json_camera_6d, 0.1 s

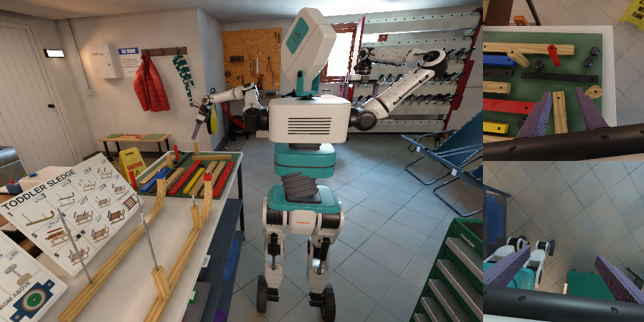R 631 -294 1192, 4 91 40, 99 3 -16, 128. L -322 -167 1496, -40 85 33, -5 -38 92, 48. Base. Camera 602, -4 -92 -40
{"right": {"position": [0.631, -0.294, 1.192], "rotation": [0.158, -0.403, 0.901, 0.987, 0.027, -0.162], "gripper": 0.128}, "left": {"position": [-0.322, -0.167, 1.496], "rotation": [-0.914, -0.356, -0.194, -0.046, -0.384, 0.922], "gripper": 0.048}, "base": [0.000, 0.000, 0.000]}

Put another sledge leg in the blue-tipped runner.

{"right": {"position": [0.631, -0.294, 1.192], "rotation": [0.159, -0.402, 0.902, 0.986, 0.026, -0.162], "gripper": 0.128}, "left": {"position": [-0.331, -0.172, 1.552], "rotation": [-0.917, -0.391, -0.075, 0.097, -0.403, 0.910], "gripper": 0.048}, "base": [0.000, 0.000, 0.000]}
